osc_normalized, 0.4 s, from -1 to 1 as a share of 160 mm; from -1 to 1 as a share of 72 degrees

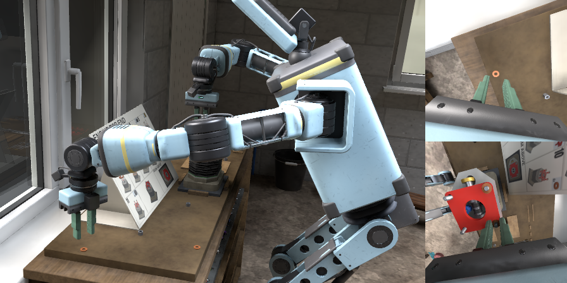R 449 -96 230, 0 0 -100, 100 0 0, 16. L 613 488 78, 1 0 -100, -50 -87 0, 30. Base. Camera 128 1473 665, 16 -94 -29, -98 -19 7

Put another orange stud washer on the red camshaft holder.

[0.001, 0.000, -0.006, 0.006, 0.003, 0.000, 0.53, 0.000, 0.000, 0.000, 0.000, 0.000, 0.000, 0.46, 0.000, 0.000, 0.000]
